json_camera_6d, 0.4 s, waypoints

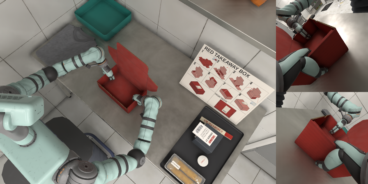R -5 65 1245, -4 36 93, -70 -67 23, 9, tips 13 28 103, 17 48 103, 4 52 104. L -187 -91 1311, -7 34 94, -76 -63 17, 4, tips 12 -31 103, 16 -47 104, 4 -49 103. Base. Camera 1185, 1 -40 -92
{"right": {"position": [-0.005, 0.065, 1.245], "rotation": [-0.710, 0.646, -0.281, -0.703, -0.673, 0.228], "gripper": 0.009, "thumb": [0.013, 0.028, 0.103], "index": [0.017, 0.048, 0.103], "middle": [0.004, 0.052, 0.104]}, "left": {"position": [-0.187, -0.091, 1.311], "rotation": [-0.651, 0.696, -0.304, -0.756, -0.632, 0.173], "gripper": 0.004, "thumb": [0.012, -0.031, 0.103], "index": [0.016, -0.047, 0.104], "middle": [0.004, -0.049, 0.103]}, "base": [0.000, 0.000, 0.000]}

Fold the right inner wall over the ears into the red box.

{"right": {"position": [-0.006, 0.070, 1.255], "rotation": [-0.712, 0.642, -0.287, -0.701, -0.676, 0.228], "gripper": 0.010, "thumb": [0.013, 0.027, 0.103], "index": [0.017, 0.053, 0.104], "middle": [0.004, 0.054, 0.105]}, "left": {"position": [-0.185, -0.092, 1.312], "rotation": [-0.658, 0.690, -0.303, -0.750, -0.638, 0.175], "gripper": 0.001, "thumb": [0.016, -0.051, 0.095], "index": [0.017, -0.036, 0.100], "middle": [0.003, -0.047, 0.103]}, "base": [0.000, 0.000, 0.000]}
